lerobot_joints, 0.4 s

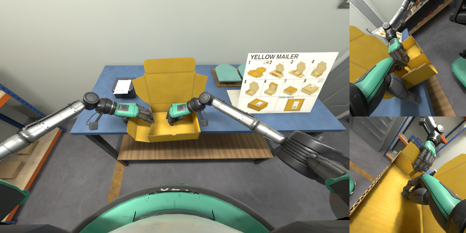R joints 42 30 -60 81 92 -52 -68, 446 5 14, 5 23 -97, -3 97 23, 0, tips 16 57 120, 26 49 122, 4 46 121, -12 51 121, -27 53 110. L joints 31 55 -48 93 110 -56 -76, 421 164 48, 3 -26 -97, -10 96 -26, 96, tips 15 9 124, 20 -105 124, 4 -103 125, -12 -102 121, -28 -101 104. Torso joints 319. Base. Head -1 52. Camera 96 0 564, 58 -1 -82, -1 -100 0
{"right_j1.pos": 41.6, "right_j2.pos": 29.7, "right_j3.pos": -60.1, "right_j4.pos": 81.4, "right_j5.pos": 91.8, "right_j6.pos": -52.3, "right_j7.pos": -68.5, "right_grip.pos": 0, "right_thumb_x.pos": 15.6, "right_thumb_y.pos": 56.8, "right_thumb_z.pos": 120.3, "right_index_x.pos": 25.9, "right_index_y.pos": 48.7, "right_index_z.pos": 121.8, "right_middle_x.pos": 4.2, "right_middle_y.pos": 46.0, "right_middle_z.pos": 120.8, "right_ring_x.pos": -12.1, "right_ring_y.pos": 50.9, "right_ring_z.pos": 121.3, "right_little_x.pos": -27.4, "right_little_y.pos": 53.1, "right_little_z.pos": 109.5, "left_j1.pos": 31.5, "left_j2.pos": 55.1, "left_j3.pos": -48.3, "left_j4.pos": 93.4, "left_j5.pos": 109.6, "left_j6.pos": -55.9, "left_j7.pos": -76.4, "left_grip.pos": 100, "left_thumb_x.pos": 15.0, "left_thumb_y.pos": 9.1, "left_thumb_z.pos": 123.7, "left_index_x.pos": 19.9, "left_index_y.pos": -104.6, "left_index_z.pos": 124.5, "left_middle_x.pos": 4.3, "left_middle_y.pos": -102.7, "left_middle_z.pos": 124.9, "left_ring_x.pos": -12.3, "left_ring_y.pos": -102.3, "left_ring_z.pos": 121.4, "left_little_x.pos": -28.4, "left_little_y.pos": -101.4, "left_little_z.pos": 104.0, "t1.pos": 318.7, "forward.pos": 0.0, "left.pos": 0.0, "turn_left.pos": 0.0, "pan.pos": -0.6, "tilt.pos": 51.7}

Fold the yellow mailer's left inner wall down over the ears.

{"right_j1.pos": 41.0, "right_j2.pos": 29.4, "right_j3.pos": -60.5, "right_j4.pos": 80.1, "right_j5.pos": 91.6, "right_j6.pos": -52.1, "right_j7.pos": -69.7, "right_grip.pos": 0, "right_thumb_x.pos": 7.8, "right_thumb_y.pos": 45.4, "right_thumb_z.pos": 123.9, "right_index_x.pos": 28.1, "right_index_y.pos": 53.3, "right_index_z.pos": 123.9, "right_middle_x.pos": 3.8, "right_middle_y.pos": 51.7, "right_middle_z.pos": 123.7, "right_ring_x.pos": -12.1, "right_ring_y.pos": 50.9, "right_ring_z.pos": 121.3, "right_little_x.pos": -27.4, "right_little_y.pos": 53.6, "right_little_z.pos": 109.5, "left_j1.pos": 34.7, "left_j2.pos": 51.5, "left_j3.pos": -51.5, "left_j4.pos": 95.0, "left_j5.pos": 102.8, "left_j6.pos": -54.6, "left_j7.pos": -68.4, "left_grip.pos": 99, "left_thumb_x.pos": 15.0, "left_thumb_y.pos": 8.1, "left_thumb_z.pos": 123.7, "left_index_x.pos": 21.4, "left_index_y.pos": -101.2, "left_index_z.pos": 125.5, "left_middle_x.pos": 4.0, "left_middle_y.pos": -101.9, "left_middle_z.pos": 125.0, "left_ring_x.pos": -12.4, "left_ring_y.pos": -102.8, "left_ring_z.pos": 121.4, "left_little_x.pos": -28.4, "left_little_y.pos": -101.5, "left_little_z.pos": 104.2, "t1.pos": 318.0, "forward.pos": -0.2, "left.pos": 0.0, "turn_left.pos": 0.0, "pan.pos": -0.6, "tilt.pos": 51.7}
